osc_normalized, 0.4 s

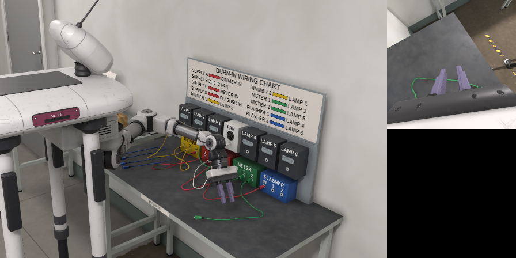R 589 -293 102, -16 -56 -82, -96 27 0, 25. Camera -460 -1277 922, 62 70 -35, 76 -65 4

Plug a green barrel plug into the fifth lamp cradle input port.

[-0.243, 0.037, -0.027, 0.000, -0.001, -0.819, 0.55]
